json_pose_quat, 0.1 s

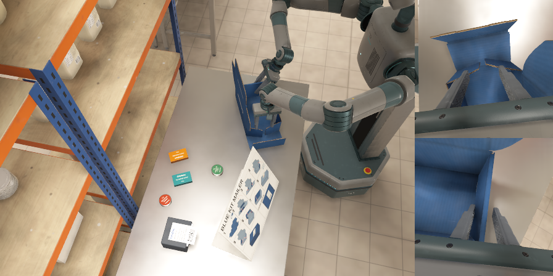R 629 -104 46, 50 3 -87, 6 -100 0, 40. L 642 169 94, 0 0 -100, 100 2 0, 68. Base. Camera 959 1125 1626, -2 -52 -86, -99 11 -5
{"right": {"position": [0.629, -0.104, 0.046], "rotation": [0.009, -0.965, -0.029, -0.259], "gripper": 0.040}, "left": {"position": [0.642, 0.169, 0.094], "rotation": [0.002, 0.699, 0.715, 0.001], "gripper": 0.068}, "base": [0.000, 0.000, 0.000]}

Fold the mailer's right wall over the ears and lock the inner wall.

{"right": {"position": [0.629, -0.105, 0.046], "rotation": [0.007, -0.966, -0.025, -0.259], "gripper": 0.008}, "left": {"position": [0.642, 0.169, 0.087], "rotation": [-0.001, 0.700, 0.714, -0.001]}, "base": [0.000, 0.000, -0.001]}
